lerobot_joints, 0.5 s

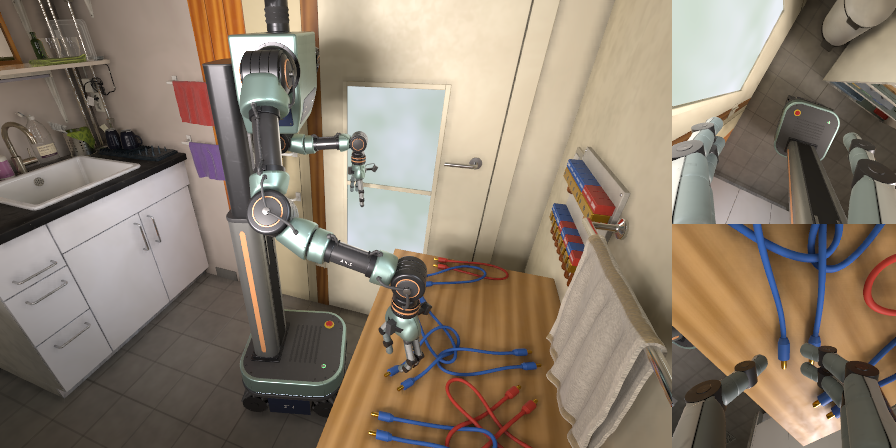R joints 1 37 71 36 -78 38, 392 -512 840, -3 -2 -100, 65 -76 0, 35, tips 0 -27 146, 12 26 147, -12 26 147. L joints -27 6 121 5 -95 107, 273 255 891, 0 0 -100, 25 -97 0, 126, tips 0 75 145, 12 -74 147, -12 -74 147. Torso joints 879. Base. Camera 305 -1057 1523, -8 86 -51, 100 9 -2
{"right_j1.pos": 1.3, "right_j2.pos": 36.6, "right_j3.pos": 71.4, "right_j4.pos": 36.1, "right_j5.pos": -77.6, "right_j6.pos": 38.4, "right_grip.pos": 28, "right_thumb_x.pos": 0.0, "right_thumb_y.pos": -26.7, "right_thumb_z.pos": 145.5, "right_index_x.pos": 11.5, "right_index_y.pos": 25.8, "right_index_z.pos": 147.0, "right_middle_x.pos": -11.5, "right_middle_y.pos": 25.8, "right_middle_z.pos": 147.0, "left_j1.pos": -26.5, "left_j2.pos": 5.5, "left_j3.pos": 121.4, "left_j4.pos": 4.9, "left_j5.pos": -94.6, "left_j6.pos": 107.3, "left_grip.pos": 100, "left_thumb_x.pos": 0.0, "left_thumb_y.pos": 75.1, "left_thumb_z.pos": 145.4, "left_index_x.pos": 11.5, "left_index_y.pos": -74.1, "left_index_z.pos": 146.5, "left_middle_x.pos": -11.5, "left_middle_y.pos": -74.1, "left_middle_z.pos": 146.5, "t1.pos": 879.0, "forward.pos": 0.0, "left.pos": 0.0, "turn_left.pos": 0.0}

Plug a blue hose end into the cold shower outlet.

{"right_j1.pos": 1.6, "right_j2.pos": 36.3, "right_j3.pos": 71.2, "right_j4.pos": 35.8, "right_j5.pos": -77.7, "right_j6.pos": 38.4, "right_grip.pos": 29, "right_thumb_x.pos": 0.0, "right_thumb_y.pos": -27.3, "right_thumb_z.pos": 146.0, "right_index_x.pos": 11.5, "right_index_y.pos": 26.1, "right_index_z.pos": 147.1, "right_middle_x.pos": -11.5, "right_middle_y.pos": 26.1, "right_middle_z.pos": 147.1, "left_j1.pos": -26.5, "left_j2.pos": 5.5, "left_j3.pos": 121.4, "left_j4.pos": 4.9, "left_j5.pos": -94.6, "left_j6.pos": 107.3, "left_grip.pos": 100, "left_thumb_x.pos": 0.0, "left_thumb_y.pos": 75.2, "left_thumb_z.pos": 145.4, "left_index_x.pos": 11.5, "left_index_y.pos": -74.1, "left_index_z.pos": 146.5, "left_middle_x.pos": -11.5, "left_middle_y.pos": -74.1, "left_middle_z.pos": 146.5, "t1.pos": 879.0, "forward.pos": 0.0, "left.pos": 0.1, "turn_left.pos": 0.0}
